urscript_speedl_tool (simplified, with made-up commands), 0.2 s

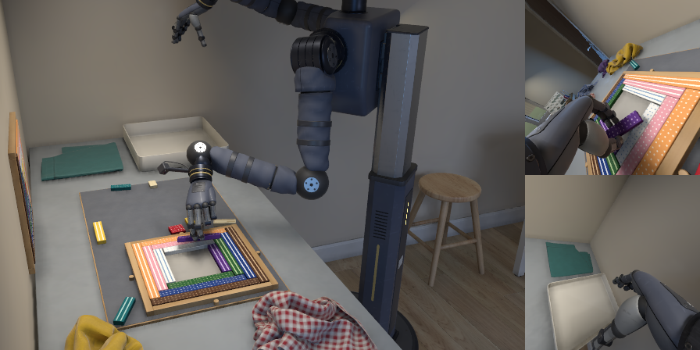R -243 373 1952, 0 100 0, -88 0 47, 96, tips 15 -12 123, 21 106 124, 4 106 125, -13 107 122, -28 104 102. L -154 741 1297, 13 96 -25, 3 25 97, 21, tips 15 -28 125, 23 -64 125, 6 -64 125, -10 -40 63, -21 -39 57. Base. Camera 804, 1 40 91, 100 -1 0

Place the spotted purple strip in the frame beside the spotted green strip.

right: speedl(in_tool([0.000, 0.000, 0.000, 0.00, 0.00, 0.00]), a=5)
right: rq_move(0)
right: set_thumb([0.000, 0.000, 0.000])
right: set_index([0.000, 0.000, 0.000])
right: set_middle([0.000, 0.000, 0.000])
right: set_ring([0.000, 0.000, 0.000])
right: set_little([0.000, 0.000, 0.000])
left: speedl(in_tool([-0.010, -0.230, 0.064, 0.05, -0.24, -0.61]), a=5)
left: rq_move(239)
left: set_thumb([0.000, 0.000, 0.000])
left: set_index([0.000, 0.000, 0.000])
left: set_middle([0.000, 0.000, 0.000])
left: set_ring([0.000, 0.000, 0.000])
left: set_little([0.000, 0.000, 0.000])
set_base([0.000, 0.000, 0.00])
